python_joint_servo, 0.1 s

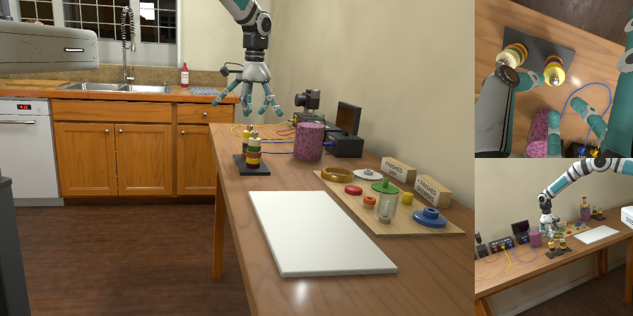R joints -58 63 59 0 58 -18, 429 596 169, 0 0 -100, 24 97 0, 50, tips 0 -33 147, 112 -36 130, 19 27 147, -19 27 146, -108 -35 134. Torso joints 888. Camera 624 -451 341, -21 93 -30, 97 23 5
arm.servo_j([-1.014, 1.095, 1.029, 0.004, 1.011, -0.315])
arm.gripper.move(0.050)
arm.move_thumb(0.000, -0.033, 0.147)
arm.move_index(0.112, -0.036, 0.130)
arm.move_middle(0.019, 0.027, 0.147)
arm.move_ring(-0.019, 0.027, 0.146)
arm.move_little(-0.108, -0.035, 0.134)
torso.move(0.888)

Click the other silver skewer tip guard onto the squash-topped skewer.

arm.servo_j([-1.014, 1.036, 1.034, 0.004, 1.067, -0.314])
arm.gripper.move(0.052)
arm.move_thumb(0.000, -0.034, 0.147)
arm.move_index(0.112, -0.037, 0.129)
arm.move_middle(0.020, 0.028, 0.147)
arm.move_ring(-0.020, 0.028, 0.146)
arm.move_little(-0.113, -0.036, 0.129)
